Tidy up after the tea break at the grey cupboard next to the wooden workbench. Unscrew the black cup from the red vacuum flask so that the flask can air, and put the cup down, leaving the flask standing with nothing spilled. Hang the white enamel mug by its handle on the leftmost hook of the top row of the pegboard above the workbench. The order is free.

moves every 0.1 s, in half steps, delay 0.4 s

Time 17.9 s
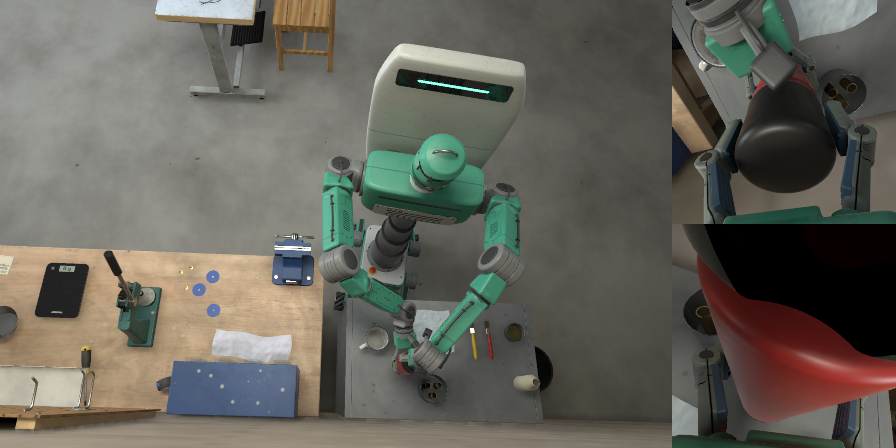C569 R587938279513551415401500485073e522854352 L587907282500600502600500501073e638826345

L504496499496392499500e480506504
L504496499496392499500e492508497
L504496499496392497500e496508497
L504498499496394497500
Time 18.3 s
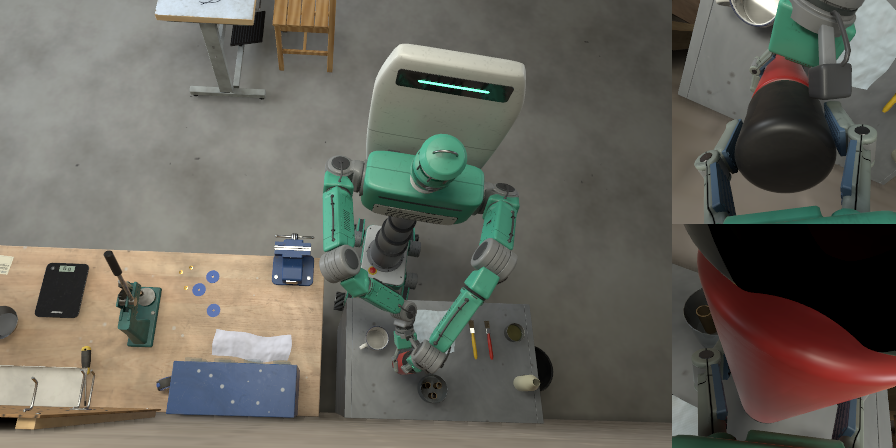C569 R587938279513550415401499485073e523854352 L586907282499600502563499578073e630824350

L504498501496412499500
L504496501496436499513
L504496501496466499500
hold
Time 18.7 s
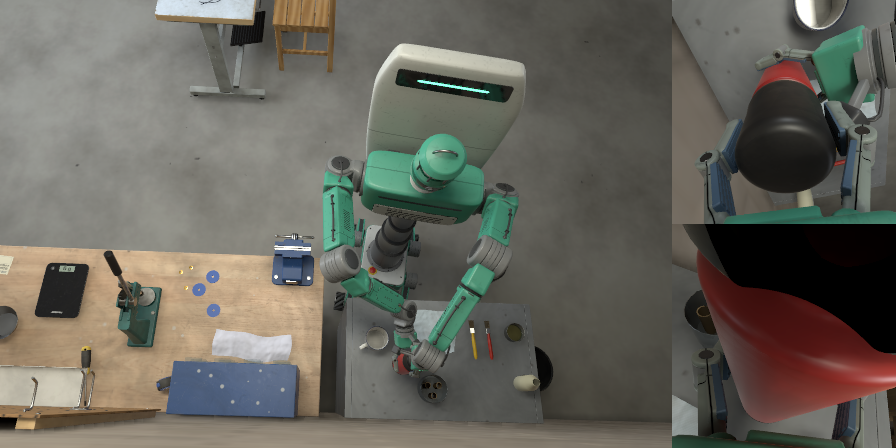C569 R587938279513550414401499485073e523854352 L586907282499600502499498600073e630824351

hold
hold
hold
L501496504500502500500
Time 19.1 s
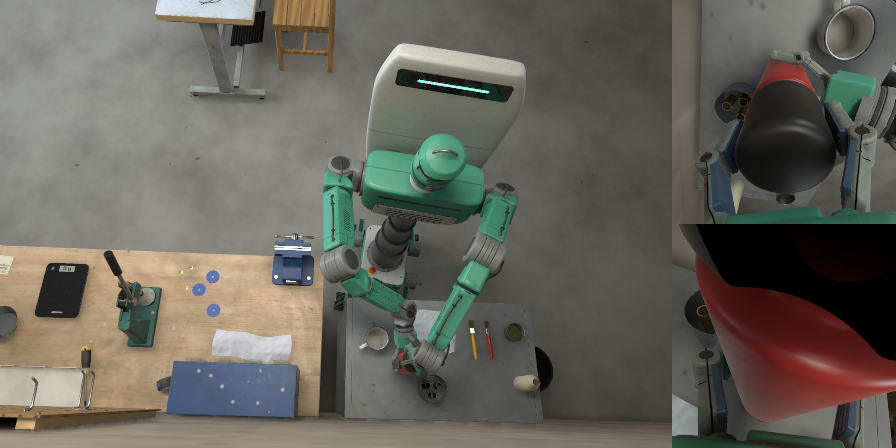C569 R587938280513550414401499485073e523854352 L586907282499600501453499588074e626824353

L501496504500522500500
L501496504500546500500
L501496504500574500500
L501496504500596500500e529516474
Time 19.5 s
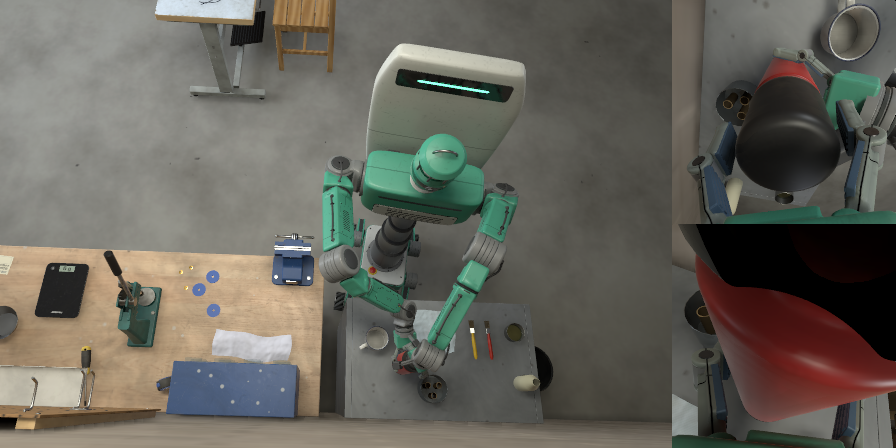C569 R587938280513550415401500485073e522854352 L587907282500600500453500588088e626824353

L501496504498606500500
L502496504500608500500
L501498506500608500500
L501496504500608500500
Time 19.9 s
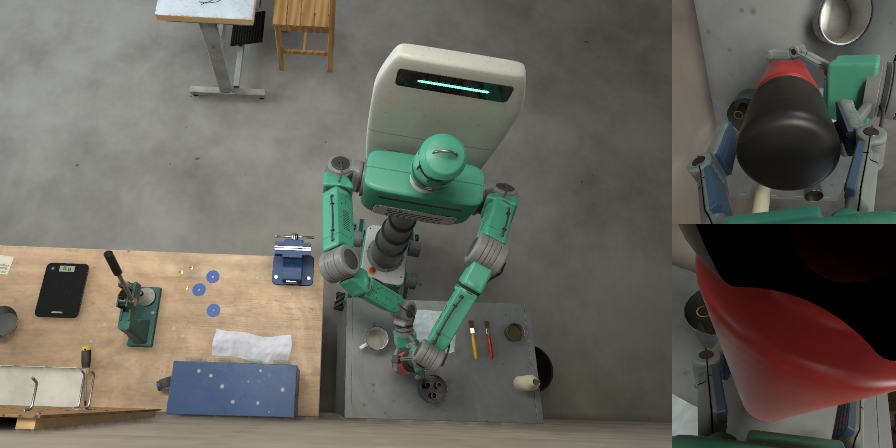C569 R587938280513550415401500485073e522854352 L587907282500600500483500599088e628824352

L501496504500608500500e529522474
L501496504500604500500
L501498504500586500500
L501496504500562500500
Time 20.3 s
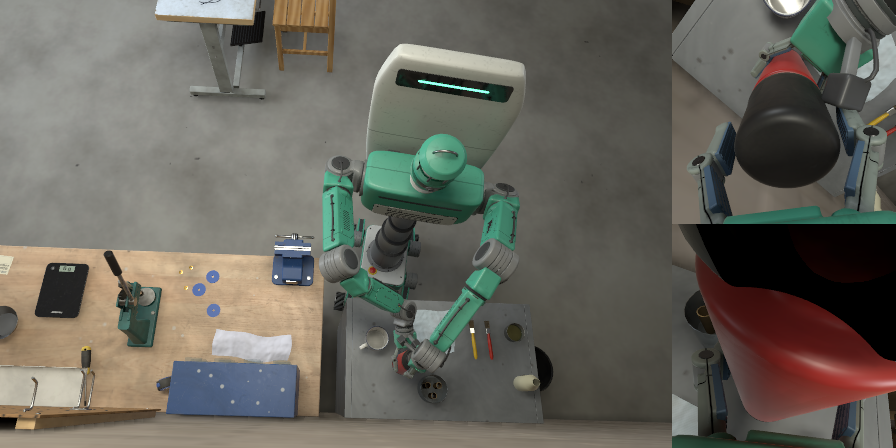C569 R587938280513550415401500485073e522854352 L587907282500600500567500575088e636825347

L501496506500534500500
hold
hold
L499496504500498500472
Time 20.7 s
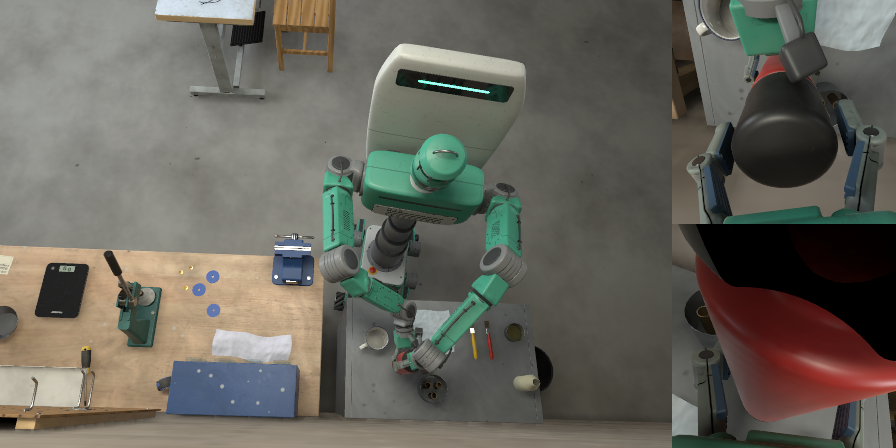C569 R587938280513550415401500485073e522854352 L587907281500600500599500515088e641827344

hold
hold
L501496504498500500500
hold
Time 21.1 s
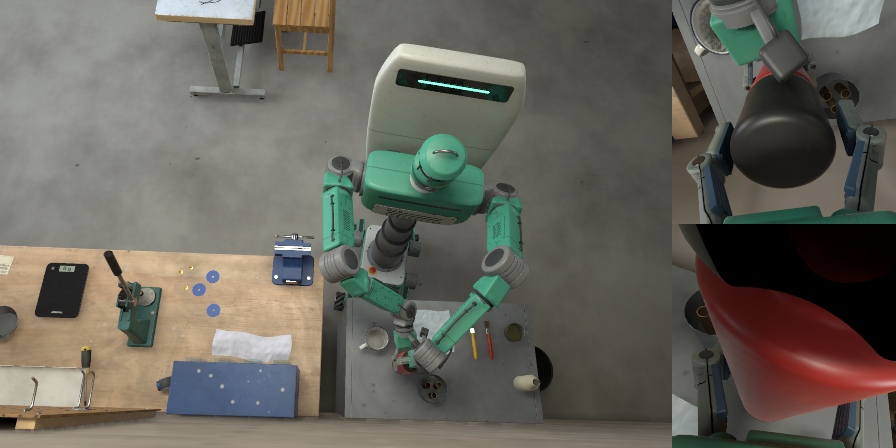C569 R587938280513550415401500485073e522854352 L587907282500600500600500505088e641827344

hold
L501496504500496500500
L501496504500480500500
L499496504500456500500
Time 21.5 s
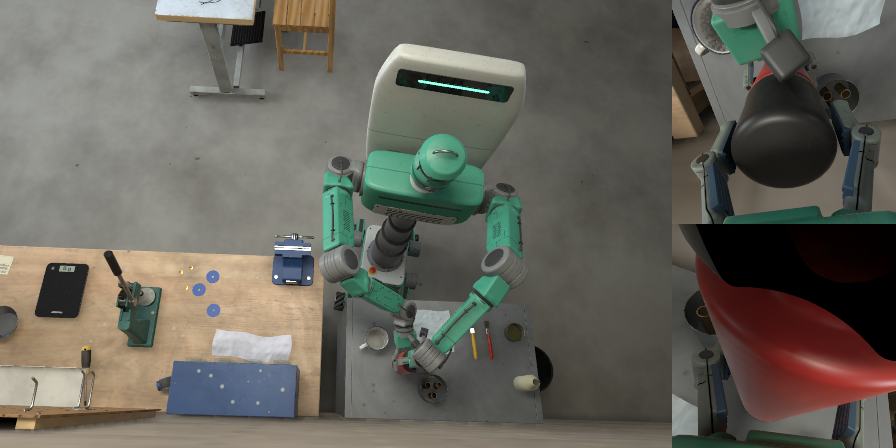C569 R587938280513550414401500485073e522854352 L587907282500600500600500506072e641827344

L499496504500428500500
L499496504500408500500e478506505
L499494504498400500500
L499496504498398500500
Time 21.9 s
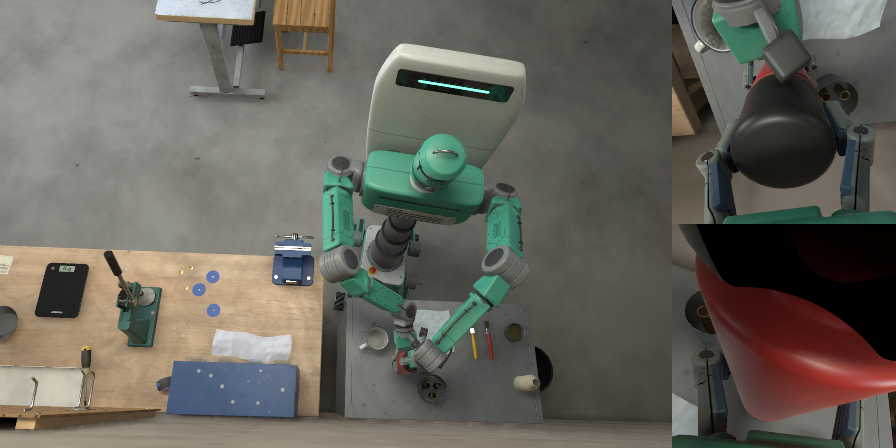C569 R587938280513551415401500485073e522854352 L587907282500600500599500516071e640827344

L499496504498398500500
L499496504498396500500
L498494502496396502500e475504509
L498496502496400502500
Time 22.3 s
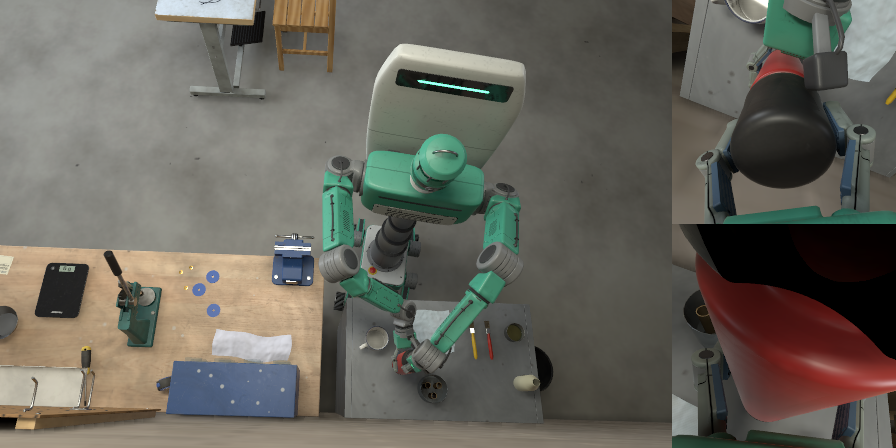C569 R587938279513550415401500485073e522854352 L587907282501600501567499574071e635825348

L498496502496418501500
L498494500496440501500
L498490502498456500500
L498488502498468500500
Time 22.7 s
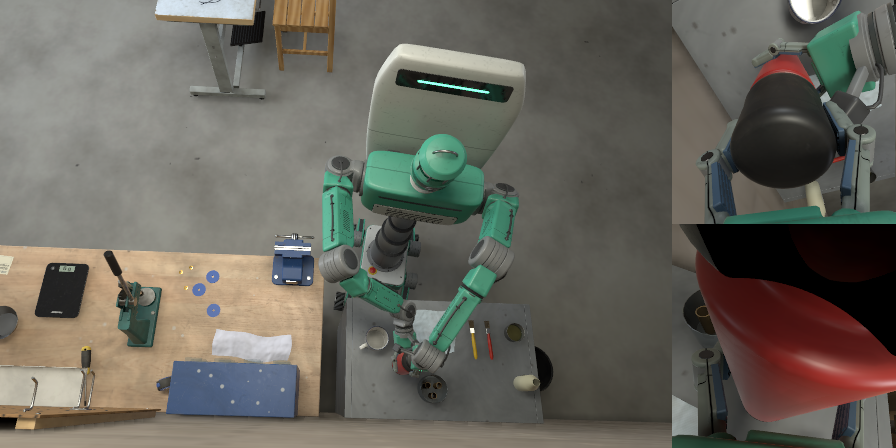C569 R587938279513550414401500485073e522854352 L587907282501600501507498600071e631824350

L501490504498484500500
L501494504
hold
hold
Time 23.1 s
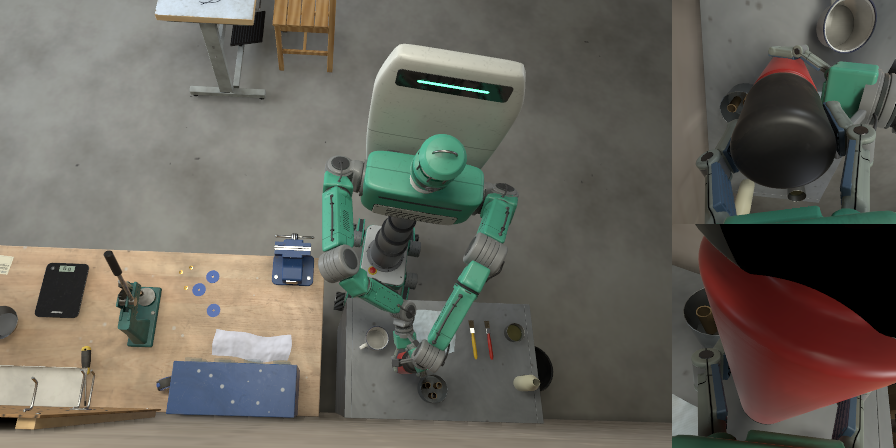C569 R587938279513551415401501485073e522854352 L587906282501600501457500590071e626824353

L501484504
L501468504
L501448504
L502436504e512494497
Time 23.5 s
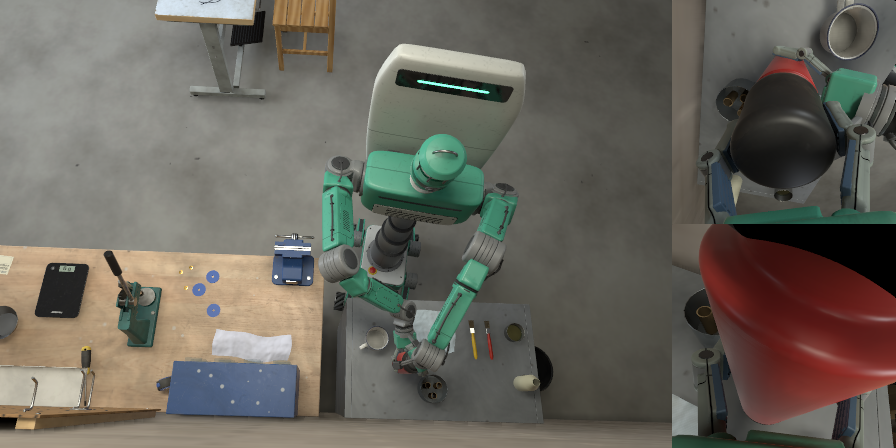C569 R587938280513551415401500485073e522854352 L587905282500600500453500588071e626824354

L510430503
R498494502 L526436501
R492494497 L558452495
R482494488 L589474489
